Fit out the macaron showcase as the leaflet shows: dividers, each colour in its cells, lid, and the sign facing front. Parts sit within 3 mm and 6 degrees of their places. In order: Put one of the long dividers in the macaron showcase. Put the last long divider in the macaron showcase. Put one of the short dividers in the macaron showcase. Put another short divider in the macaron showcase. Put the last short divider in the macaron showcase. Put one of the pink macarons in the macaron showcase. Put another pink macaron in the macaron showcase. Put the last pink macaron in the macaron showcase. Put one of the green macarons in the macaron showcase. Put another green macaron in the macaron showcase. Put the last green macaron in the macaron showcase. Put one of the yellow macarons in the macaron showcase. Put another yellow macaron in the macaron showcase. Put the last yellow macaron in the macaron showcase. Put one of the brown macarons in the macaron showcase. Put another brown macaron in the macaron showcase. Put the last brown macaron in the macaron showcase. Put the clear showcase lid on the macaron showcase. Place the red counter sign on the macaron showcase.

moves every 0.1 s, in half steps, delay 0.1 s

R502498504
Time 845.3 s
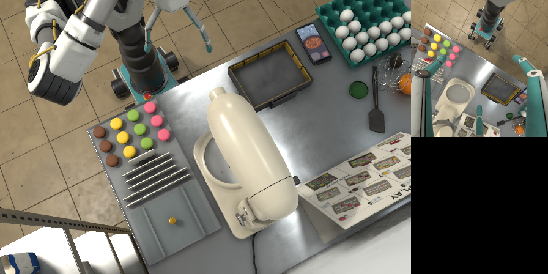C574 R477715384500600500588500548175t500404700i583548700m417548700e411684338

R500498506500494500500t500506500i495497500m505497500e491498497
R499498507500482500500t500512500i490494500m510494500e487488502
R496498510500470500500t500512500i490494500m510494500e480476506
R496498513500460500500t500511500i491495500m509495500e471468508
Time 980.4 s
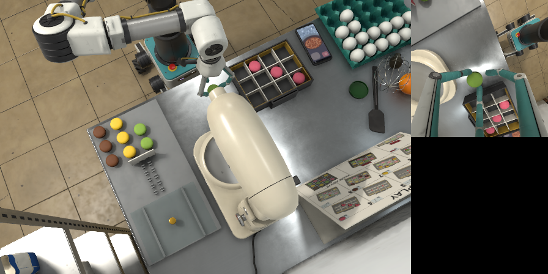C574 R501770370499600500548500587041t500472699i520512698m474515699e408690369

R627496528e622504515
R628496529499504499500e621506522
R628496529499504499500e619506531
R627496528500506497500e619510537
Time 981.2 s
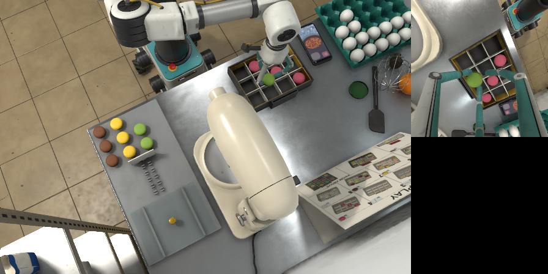C574 R546769379499600500553500585041t500472699i520512698m474515699e452692379

R579508518e575522545
R553518514
R533524509
R516528504
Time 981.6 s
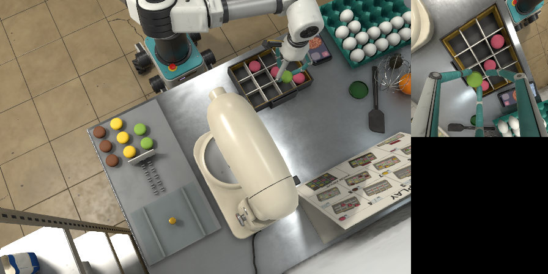C574 R559771381499600500554500584041t500472699i520512698m474515699e466696387

R506526503
R502520504
R500512503
R500506503
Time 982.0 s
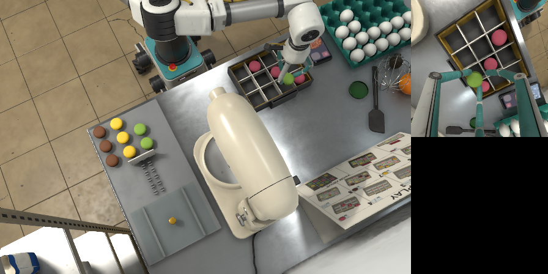C574 R560776381500600500554500584041t500472699i520512698m474515699e468699388

hold
hold
hold
R497510503
R497522503
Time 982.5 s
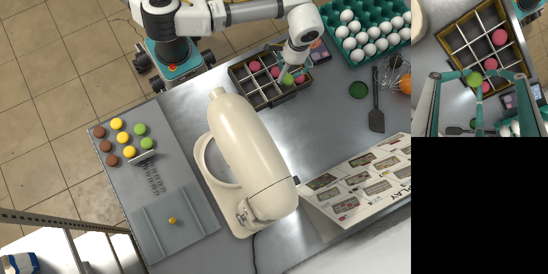C574 R560777381500600500554500584041t500472699i520512698m474515699e468699387

R497530503
R499528501
R499522501
R500514503
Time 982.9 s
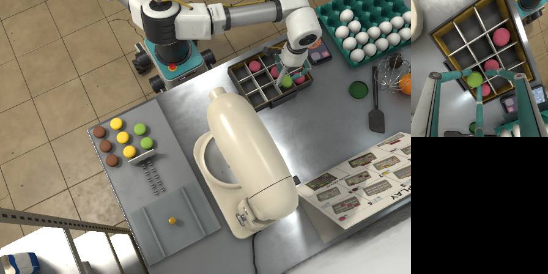C574 R560781381500600500554500584041t500472699i520512698m474515699e468702386

R500508503
hold
hold
Rm505496499
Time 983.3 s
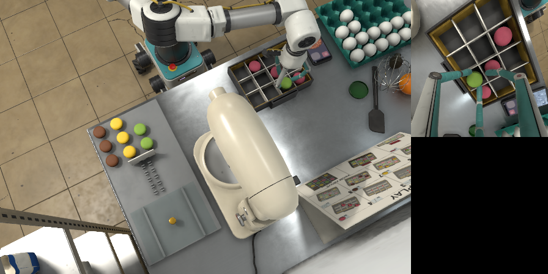C574 R560783381500600500554500584041t500472699i520512698m474515699e468703386

hold
hold
hold
Rt500502499m502497499
Rt500501500m501499500
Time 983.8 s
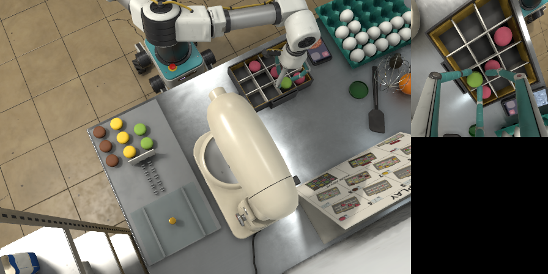C574 R560783381500600500554500584041t500472699i520512698m475516699e468703386

Rt500499500i501500500m499500500
Rt500499500i502501500m499501500
Rt500498500m498501500
Rt500497500i503502500m497501500
